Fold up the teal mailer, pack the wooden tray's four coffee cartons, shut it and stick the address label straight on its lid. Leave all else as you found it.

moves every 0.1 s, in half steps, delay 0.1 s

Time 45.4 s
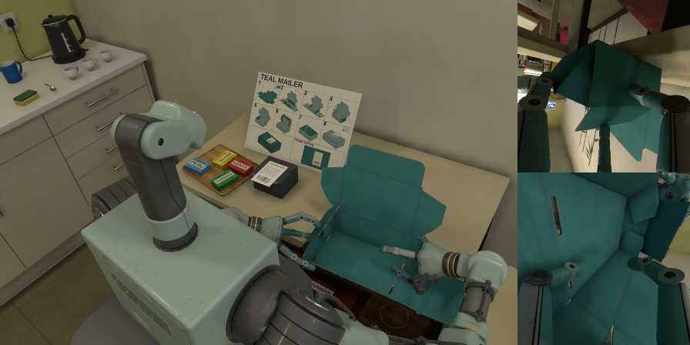C538 R568721433434544560494417555084t500463645i540524646m444535645e567689341 L514711443596528492487565575101t500549646i571459647m460479644e414717399

Rt500476501m516487501
hold
hold
hold
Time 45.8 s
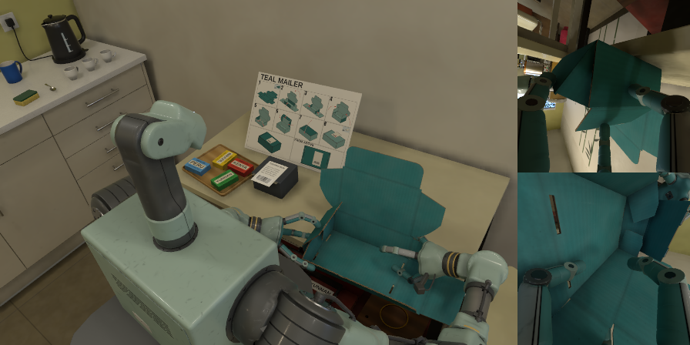C538 R569720433434544561494416555078t500462645i540524646m453529646e567689341 L514711443596528492487565575101t500549646i571459646m460479644e414717398

hold
hold
hold
hold
hold
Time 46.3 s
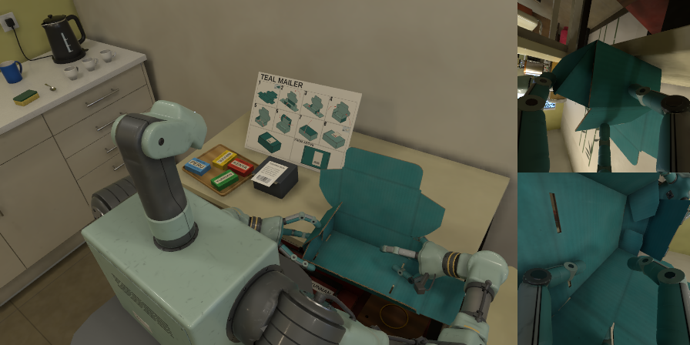C538 R569720434434544561494416554077t500462645i540524646m454529646e567689341 L514711443596528492487565575101t500549646i571459646m460479644e414717398

R495526495 Li495503501
Li488507503
Li486508504
Li481511504
Li480512503
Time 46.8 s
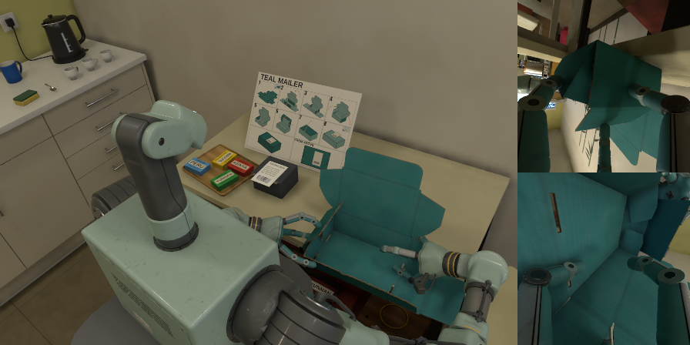C538 R569720434434544561494416554077t500462645i540524646m454529646e567689341 L514711443596528492487565575094t500549646i561465649m460479644e414717398

Li480511502
Li485509500
Li492505499
Li496503499m502500500
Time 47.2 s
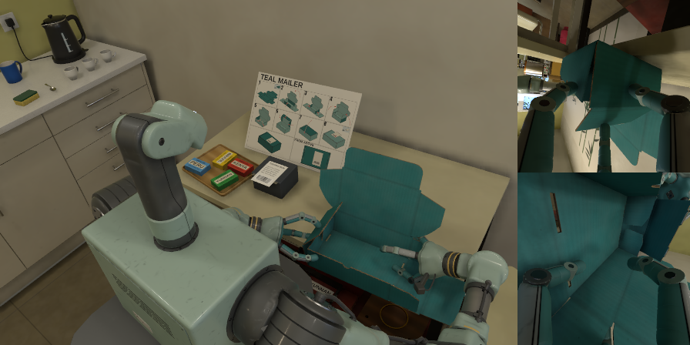C538 R569720434434544561494416554077t500462645i540524646m454529646e567689341 L514711443596528492487565575080t500549646i544475651m460479644e414717398

Li499501499
hold
hold
Rm514489500
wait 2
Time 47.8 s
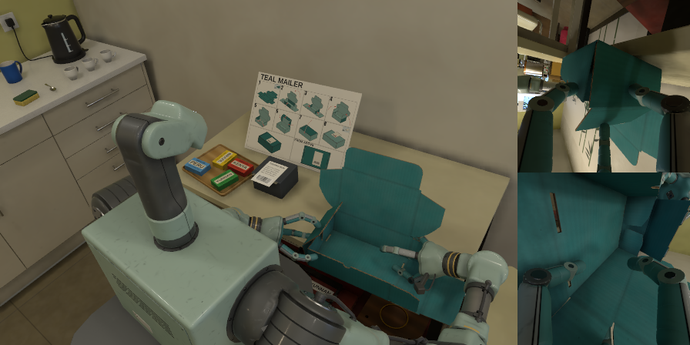C538 R569720434434544561494416554076t500462645i540524646m455528646e567689341 L514711443596528492487565575080t500549646i544475650m461479644e414717398

hold
hold
hold
hold
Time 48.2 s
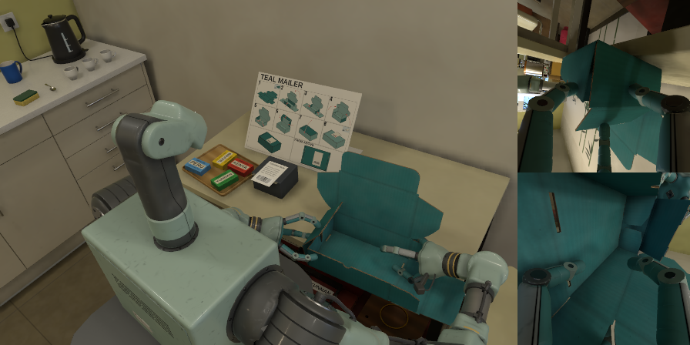C538 R569720434435544562494416554073t500461645i540524646m460526647e566689341 L514711443596528492487565575080t500549646i544475650m461479644e414717398

hold
hold
Le487500515
Le461496539
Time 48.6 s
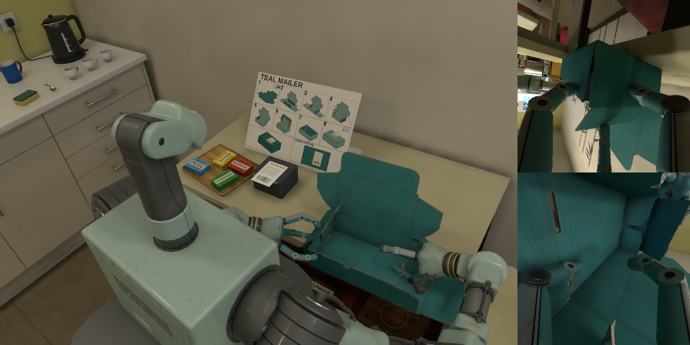C538 R569720434435544562494416554073t500461645i540524646m460526647e566689341 L514711443596528492487565575080t500549646i544475650m461479644e414717398

Le437490562
Le428482578
Le430478584
Le434472585
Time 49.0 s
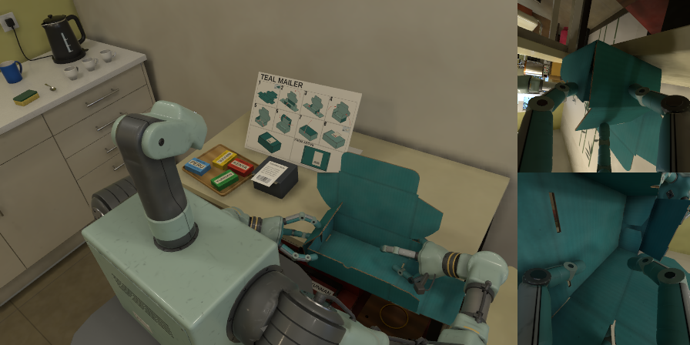C538 R569720434435544562494416554073t500461645i540524646m460526647e566689341 L514711443596528492487565575080t500549646i544475650m461479644e406716406

Le440468586
Le448464586
Le457464578
hold
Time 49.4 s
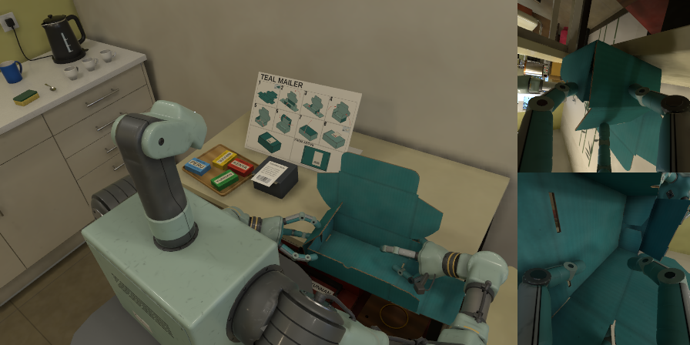C538 R569720434435544562494416554073t500461645i540524646m460526647e566689341 L514711443596528492487565575080t500549646i544475650m461479644e396711420

hold
hold
Li496503499
Li494504499
Li493504499
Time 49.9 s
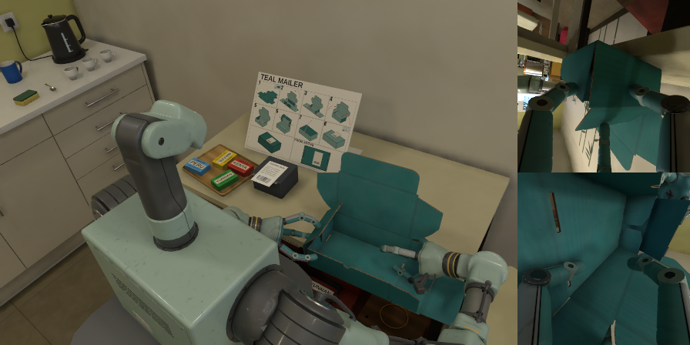C538 R569720434435544562494416554073t500461645i540524646m460526647e566689341 L514711443596528492487565575079t500549646i543475650m461479644e393708427

Li495503499
Lm501500500
L511498494509496514500i497502500
L528496486520486537500e565520499
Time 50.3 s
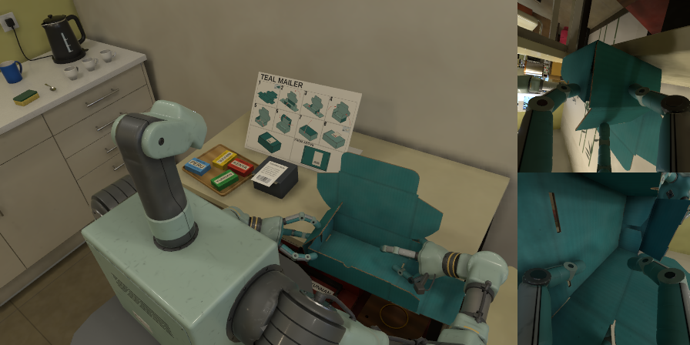C538 R569720434435544562494416554073t500461645i540524646m460526647e566689341 L514711443596528492487565575077t500549646i541476649m461479644e393708427

L538492484526482556500e600516528
L537492492522486565500e624500564
L531492502514494569500
L526494505504500571500
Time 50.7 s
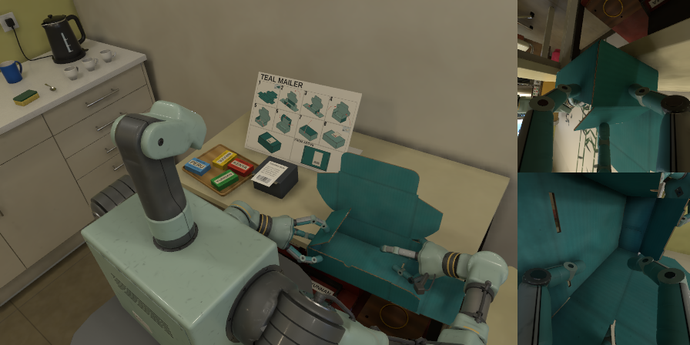C538 R569720434435544562494416554073t500461645i540524646m460526647e566689341 L518711440586551502468551580077t500549646i540477649m462479644e405711430

L523496503500502571500
L523500503498502570500
L521502504496502568500
L519502504494500569500i495502500
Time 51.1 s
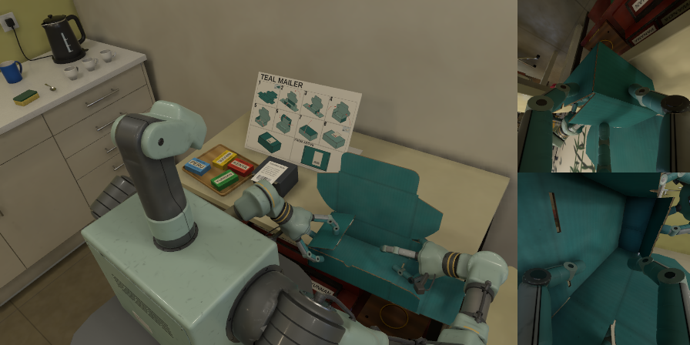C538 R569720434435544562494416554073t500461645i540524646m460526647e566689341 L521712441561580502452534581078t500549646i542476649m462479643e428704445

L518504507480502572500t500498500
L516506509462504575500t500497501m499500500
L513502514443504571500e593392563
L512498520434498556500t500499500e569418539
